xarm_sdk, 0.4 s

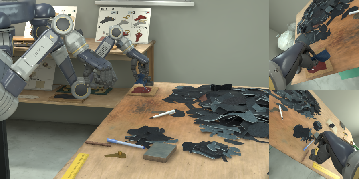R 470 -274 173, 0 0 -100, 100 9 0, 10, tips 18 29 106, 18 65 108, 6 43 74, -10 40 66, -22 39 59. L 489 321 76, 0 0 -100, -99 -11 0, 5, tips 15 -34 124, 15 -65 126, 6 -43 73, -10 -41 65, -21 -39 58. Base. Camera 851 -1585 532, -19 95 -25, 98 20 0
right.set_servo_cartesian([470.0, -274.3, 172.9, -179.9, -0.1, 94.9])
right.set_gripper_position(93)
right.move_thumb(17.7, 28.8, 106.4)
right.move_index(17.7, 65.1, 107.9)
right.move_middle(6.3, 43.4, 73.7)
right.move_ring(-9.7, 40.1, 66.1)
right.move_little(-21.7, 39.3, 59.2)
left.set_servo_cartesian([489.2, 320.7, 76.3, 179.9, 0.0, -83.5])
left.set_gripper_position(47)
left.move_thumb(14.8, -33.8, 124.3)
left.move_index(15.1, -65.0, 125.7)
left.move_middle(6.3, -43.1, 72.6)
left.move_ring(-9.7, -40.7, 64.8)
left.move_little(-21.4, -39.5, 58.1)
base.move(0.0, 0.0, 0.0)

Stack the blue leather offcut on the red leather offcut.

right.set_servo_cartesian([469.9, -274.2, 172.8, -179.9, -0.1, 94.9])
right.set_gripper_position(97)
right.move_thumb(17.7, 28.7, 106.4)
right.move_index(17.7, 64.9, 108.0)
right.move_middle(6.3, 43.5, 73.9)
right.move_ring(-9.8, 40.1, 66.2)
right.move_little(-21.6, 39.3, 59.2)
left.set_servo_cartesian([487.6, 361.0, 76.5, 179.7, 0.3, -84.0])
left.set_gripper_position(21)
left.move_thumb(14.8, -36.1, 123.5)
left.move_index(15.2, -62.4, 125.0)
left.move_middle(6.2, -43.2, 72.8)
left.move_ring(-9.7, -40.7, 65.0)
left.move_little(-21.5, -39.5, 57.7)
base.move(-0.1, 0.2, 0.0)
